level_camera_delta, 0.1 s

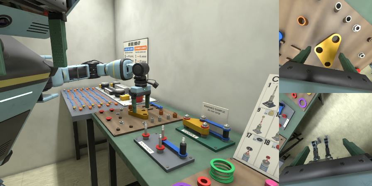R -139 6 226, 0 100 0, -10 0 -100, 110. L 6 275 862, 0 100 0, -67 0 -74, 92. Base. Camera 317, 0 22 98, 100 1 0

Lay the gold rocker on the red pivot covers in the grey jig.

R500500500 L500513500 B500500500
